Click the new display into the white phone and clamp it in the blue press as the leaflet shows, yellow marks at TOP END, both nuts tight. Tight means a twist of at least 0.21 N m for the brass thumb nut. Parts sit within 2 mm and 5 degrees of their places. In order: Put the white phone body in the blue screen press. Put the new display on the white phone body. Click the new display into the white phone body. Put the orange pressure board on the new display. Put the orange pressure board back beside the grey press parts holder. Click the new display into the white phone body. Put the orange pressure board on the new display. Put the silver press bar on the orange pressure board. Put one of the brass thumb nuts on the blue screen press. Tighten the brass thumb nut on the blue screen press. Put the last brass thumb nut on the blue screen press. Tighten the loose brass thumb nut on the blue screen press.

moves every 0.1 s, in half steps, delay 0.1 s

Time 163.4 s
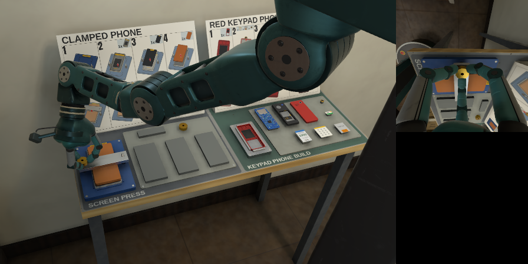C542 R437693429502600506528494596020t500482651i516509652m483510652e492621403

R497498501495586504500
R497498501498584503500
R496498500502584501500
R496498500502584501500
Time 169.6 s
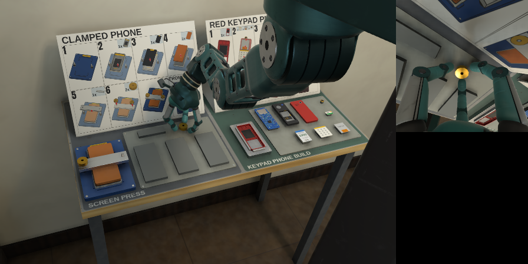C542 R503702480500600500591500541034t500474652i522513652m478513652e531625425

Rt500504500i496498500m504498500
Rt500504500i496498500m504498500
Rt500504500i496498500
Rt500504500i496498500m504498500
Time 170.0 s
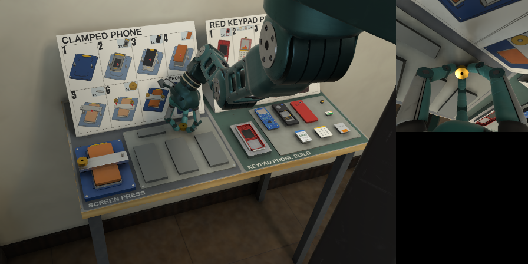C542 R503702480500600500591500541025t500479652i518510653m482510653e531625425

Rt500501499i498499499m502499499
Rt500505497i493496496m508496496
Rt500509495i488493493m512493493
Rt500510496i487492493m513492493
hold
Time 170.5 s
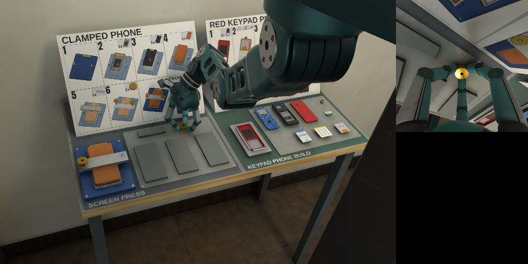C542 R504702480500600500591499541022t500480651i517510652m484509652e531625425

hold
R500494500
R500482500e499480502
R500466500e499460502
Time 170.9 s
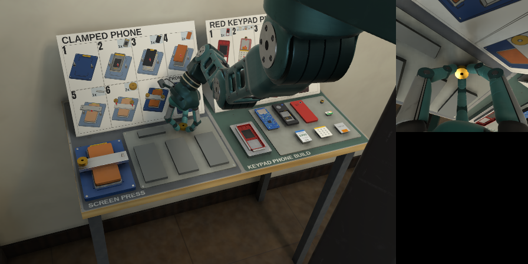C542 R503701480500600501591499541022t500480652i517510652m484509652e532624424

R500450500e500452500
R500446500e500458496
R500448500e500460496
R498454499e501458498
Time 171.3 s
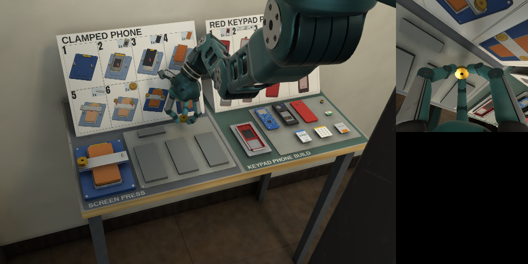C542 R503691480500600501591499541022t500480652i517510652m484509652e532615424

R499468497e500454504
R500484500e499466506
hold
hold
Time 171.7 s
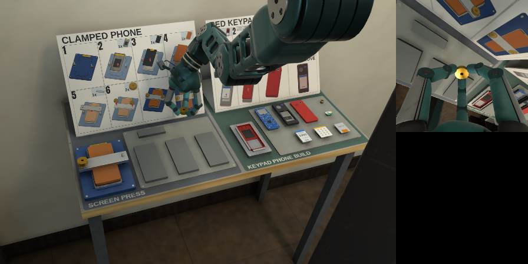C542 R503686480500600500591500541022t500480652i517510652m484509652e531608425

hold
hold
R492496490500494500500
R482496480500486500500
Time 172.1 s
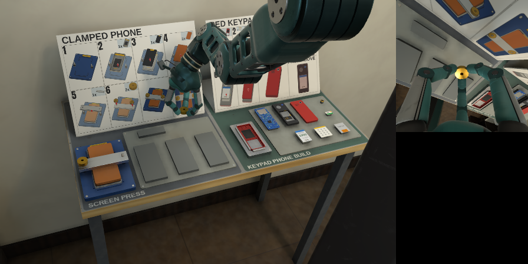C542 R503686479500600500591500542022t500480652i517510652m484509652e531609424

R468498467500476500500
R458500457500466500500
R448500446500458500500
R440500440500454500500
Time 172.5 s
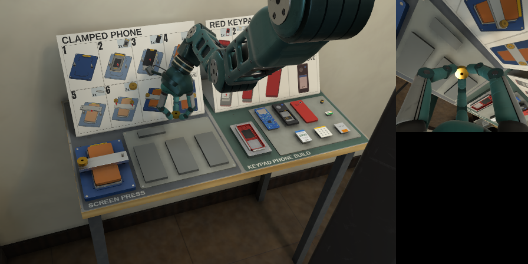C542 R495686471500600501579499561022t500480652i517510652m484509652e527612420

R438502436498452499500
R436502435498450499500
R438502436497450501500
R438502436499452502500
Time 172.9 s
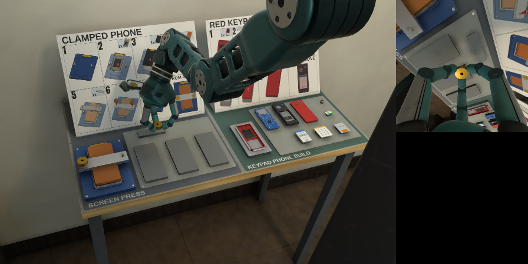C542 R483686460501600501557499582022t500480652i517510652m484509652e521613416

R438502436499452502500
R440502440500452500500
R446500445500458500500
R453500454500464500500
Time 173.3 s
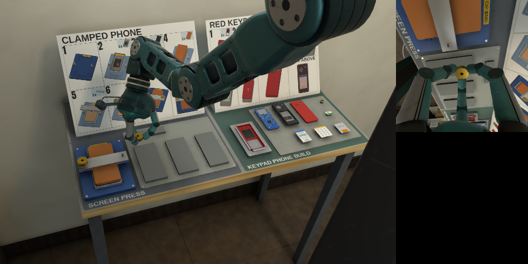C542 R469687446500600501522499597022t500480652i517510652m484509652e511613410

R463504460497470501500
R470506468497476501500
R480510479500484500500
R488512488500492500500
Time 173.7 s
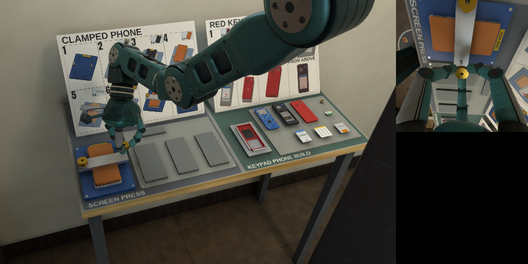C542 R463688439500600500505500600022t500480652i517510652m484509652e505611409

R496508495500496500500
hold
hold
hold
R501506503
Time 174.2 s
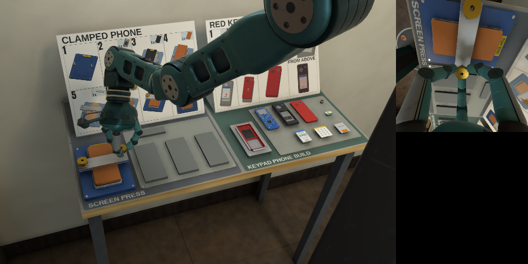C542 R462689438500600500503500600022t500480652i517510652m484509652e504610409

R501512503
R501514503
R500512500
R500510500
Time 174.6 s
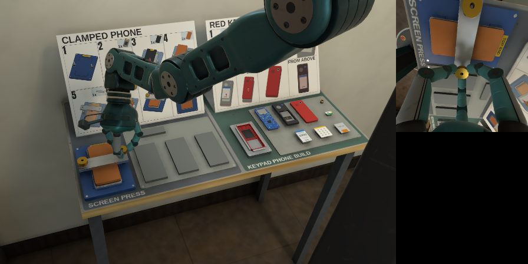C542 R462691439500600500503500600022t500480652i517510652m484509652e504609410

R500508500
hold
hold
R500500500
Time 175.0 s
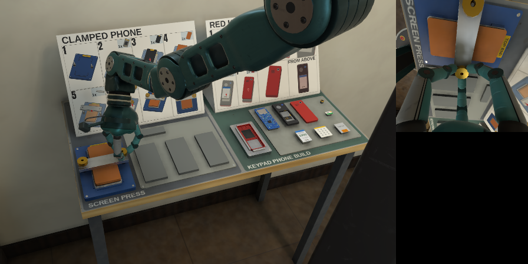C542 R462693439500600500503500600022t500480652i517510652m484509652e503608411

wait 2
R500500500500512500500
R500500500500526500500
R499498497500544500500
R499498497500562500500
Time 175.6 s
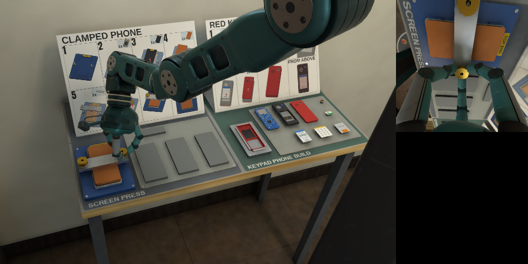C542 R462693439500600500515500599022t500480652i517510652m484509652e506611409

R498498496500584500500
R498498496502602501500
R497498498501612503500
R497498498501614503500
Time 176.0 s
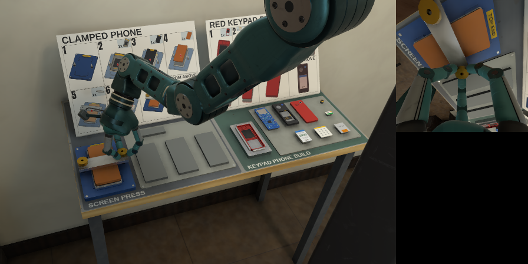C542 R462693438501600500570499571022t500480652i517510652m484509652e516621399

R496498500500612500500
R496498500500612500500
R497500501502610501500
R499500502503606502500
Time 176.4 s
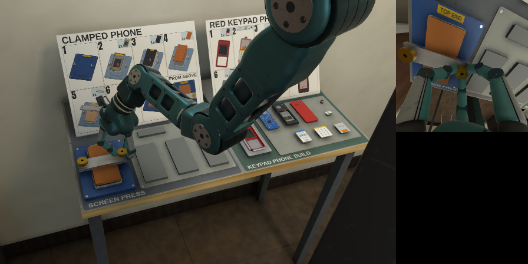C542 R462693438501600499600499499022t500480652i517510652m484509652e523627388

R500500500503584502500
R500500500502560501500
R500500500500532500500
R500500500501512498500
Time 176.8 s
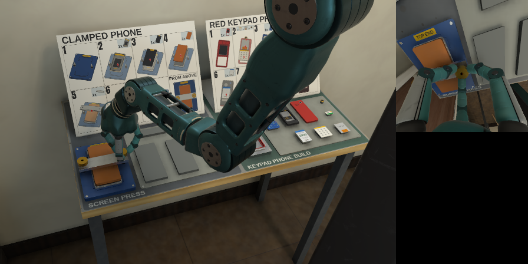C542 R462693438499600499587500450022t500480652i517510652m484509652e525629384

hold
hold
R500500500500496500500t500508496i491494495m509494495
R500500500500490500500t500503499i496498499m504497499
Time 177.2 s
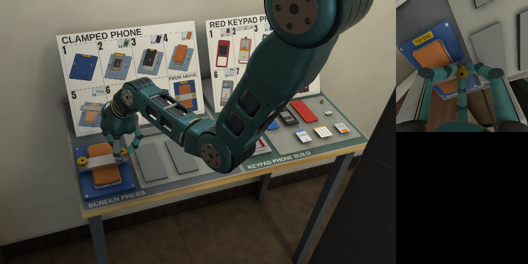C542 R462693438500600500584500446022t500480652i517510652m484509652e525629383

R499498502499478497500t500499500i501500500m499500500
R496496502499464495500t500499500m499501500
R495496501497440494500t500498500i501501500m499501500
R493496500498414492500t500498500i502501500m499501500
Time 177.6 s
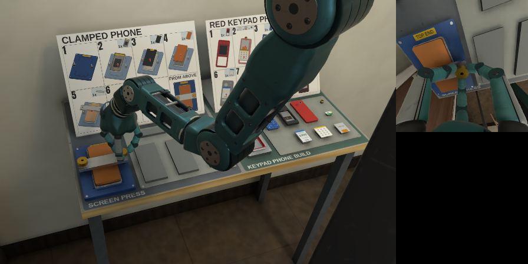C542 R462692438502600499593498464026t500479652i519511652m482511652e523628387

R492494498500394493500t500496500i502501499m497502499
R495496497500382496500t500498500i502501499
R499496495501378498500
R502498497500376500500m498501500
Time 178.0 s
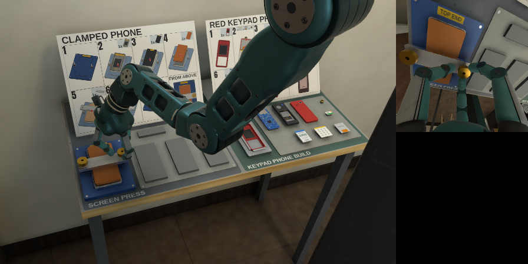C542 R461692438506600503592493538032t500475652i521512652m479512652e517623395

R505500496500376500500t500499500
R505500499498376499500
R505500499499376497500i501501501m499501501
R507500500499376497500
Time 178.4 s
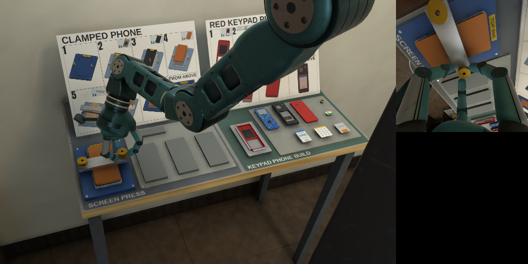C542 R461691437501600507529493595034t500475652i522513652m478513652e508616404

R507500500501378498500t500499501
R506498501501378498500t500499500
R505498503501376498500t500499500
R504500505501376498500
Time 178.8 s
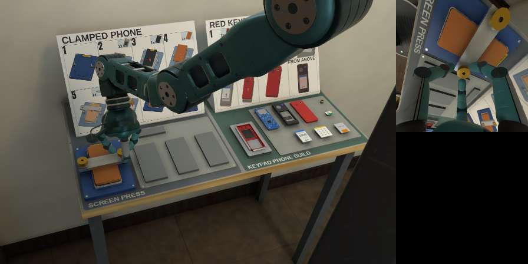C542 R463691437495600506445492583036t500474652i523513653m477513653e500610406

R504500505501376498500
R501500505501376498500
R500500507501376498500
R499502506503376499500
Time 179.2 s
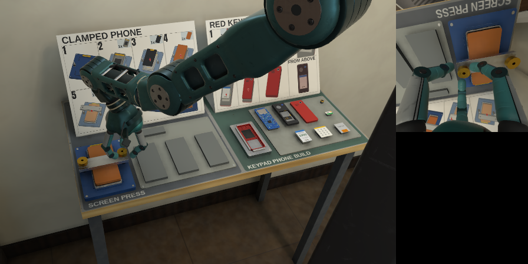C542 R463691438493600500401493511036t500473652i523513653m477513653e499613400

R499500506502376501500
R497500505502376501500
R497500505502376501500
R495502504502376501500
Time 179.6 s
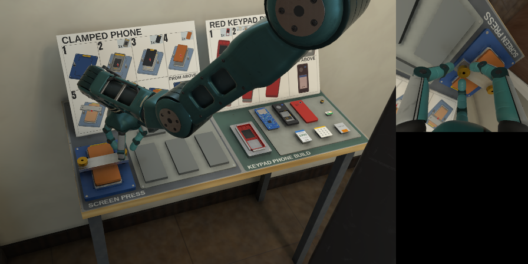C542 R463691439495600494429492430036t500473652i523513653m477513653e507620392

R495500501503376502500
R493500500503376502500
R495500497501378503500
R495502497501384503500
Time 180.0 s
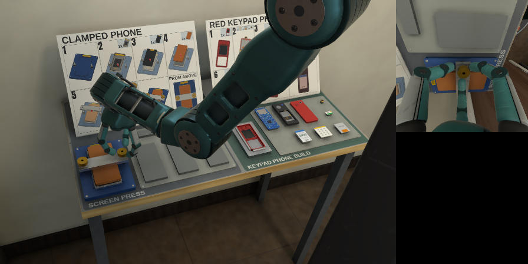C542 R462691440501600493509493401036t500473652i523513653m477513653e516626387

R498504496501410503500
R500504496501438503500
R503504495501468503500
hold
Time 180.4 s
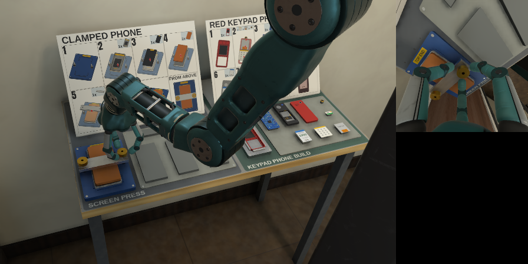C542 R462692439504600495562493422036t500473652i523513653m477513653e520627385

hold
hold
R500500500500502500500t500504500i495497500m505497500
R500500500500504500500
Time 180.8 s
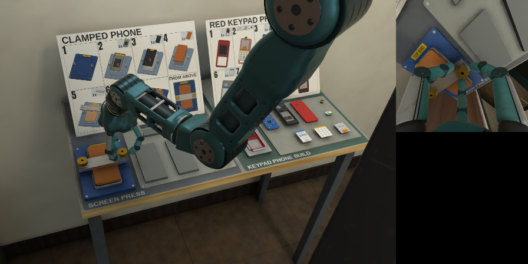C542 R462692439504600495563494423036t500473652i523513653m477513653e521628385

R500500500498508499500t500504500
R500500500498512499500t500504500i495497500m505497500
R499500502500520500500t500504500i495497500m505497500
R499500502500528500500t500504500i499500499m501500499
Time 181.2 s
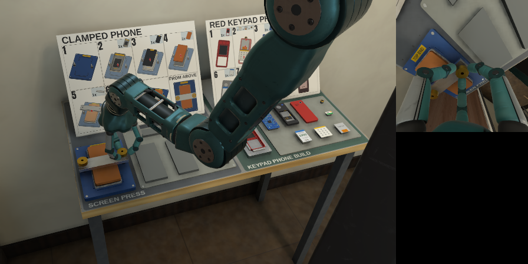C542 R462692439504600494558493419025t500479652i518510653m482510653e520627385

R498500503500548500500t500501499i496498498m504498498
R500500504500570500500t500505498i490495495m510494495
R501498505500594500500t500508496i485492493m515491493
R503496506501614498500t500509496i484491492m516491492
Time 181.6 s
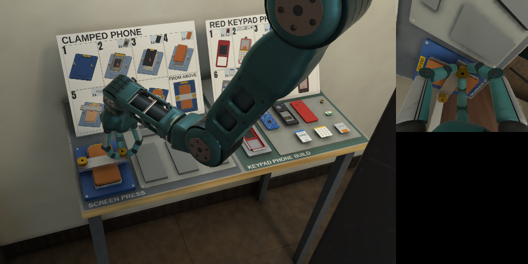C542 R462692439501600493522493403023t500481652i517510653m482510653e516626386

R503498506501624498500
R504498505501626498500i485492492
R505496503501626498500
R506496501499626497500
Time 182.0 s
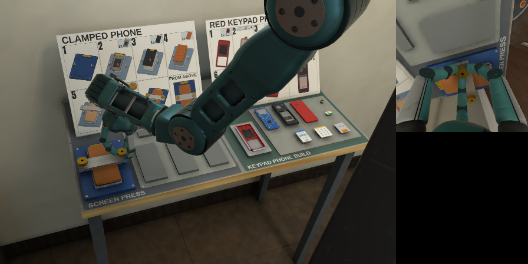C542 R462692439495600494449492414022t500482651i517510653m483510653e509622390

R507496500498626499500
R506498497498626499500
R505496496498626499500
R506496494498626499500
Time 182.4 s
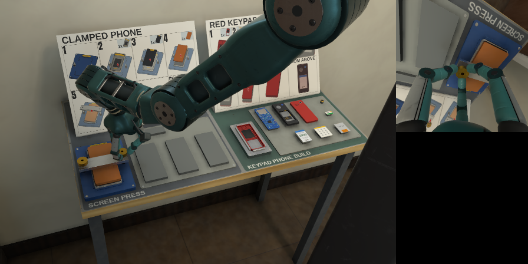C542 R462692438492600501400492497022t500482651i517510653m483510653e499612400

R504498493497626501500i484493493m516492492
R501498494496626500500i485493493m516492492
R500496493496628500500i484493492m516492492
R500496493497628501500i484493492m516492492
